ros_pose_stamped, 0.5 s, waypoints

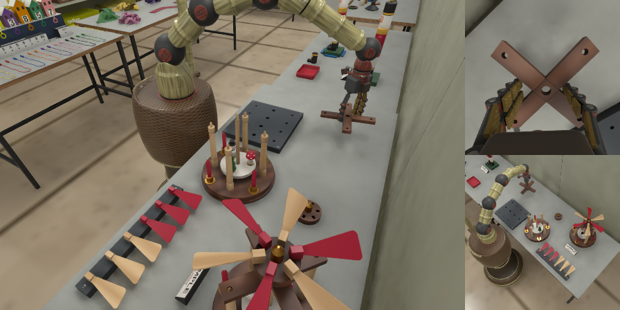R 758 245 73, 1 0 -100, -57 -82 -1, 77. Base. Camera 814 -846 726, -38 65 -66, 87 48 -3
pose: {position: {x: 0.7584, y: 0.2448, z: 0.0731}, orientation: {x: -0.955, y: 0.298, z: -0.005, w: 0.002}}
gripper: {position: 0.0772}
base: {forward: 0.0000, left: 0.0000, turn_left: 0.000}

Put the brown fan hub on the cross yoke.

pose: {position: {x: 0.6645, y: 0.0978, z: 0.1628}, orientation: {x: -0.956, y: 0.294, z: 0.000, w: 0.001}}
gripper: {position: 0.0688}
base: {forward: 0.0001, left: 0.0000, turn_left: 0.000}
